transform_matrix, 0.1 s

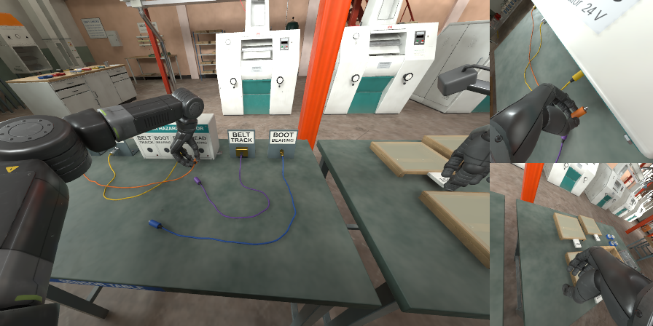R 470 -293 198, 1 2 -100, 84 -54 0, 26, tips 15 26 124, 21 67 125, 4 67 125, -12 68 122, -28 70 109. L 602 343 57, 7 -31 -95, 16 -94 32, 8, tips 15 -34 125, 22 -59 126, 3 -55 126, -13 -51 123, -27 -51 110. Base. Head 14 29. Camera 163 22 421, 76 21 -61, 24 -97 -4
right matrix: 0.539 0.842 0.010 0.470 0.842 -0.539 0.017 -0.293 0.020 0.000 -1.000 0.198; gripper: 0.026; thumb: 0.015 0.026 0.124; index: 0.021 0.067 0.125; middle: 0.004 0.067 0.125; ring: -0.012 0.068 0.122; little: -0.028 0.070 0.109
left matrix: 0.985 0.157 0.066 0.602 0.170 -0.936 -0.310 0.343 0.013 0.316 -0.949 0.057; gripper: 0.008; thumb: 0.015 -0.034 0.125; index: 0.022 -0.059 0.126; middle: 0.003 -0.055 0.126; ring: -0.013 -0.051 0.123; little: -0.027 -0.051 0.110
base: 0.000 0.000 0.000
head: 0.243 0.501

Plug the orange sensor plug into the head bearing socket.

right matrix: 0.539 0.843 0.010 0.470 0.842 -0.539 0.017 -0.293 0.020 -0.001 -1.000 0.198; ring: -0.012 0.069 0.122
left matrix: 0.985 0.156 0.070 0.627 0.170 -0.936 -0.308 0.347 0.018 0.315 -0.949 0.057; gripper: 0.000; thumb: 0.018 -0.059 0.115; index: 0.020 -0.043 0.120; middle: 0.004 -0.048 0.123; ring: -0.013 -0.050 0.122
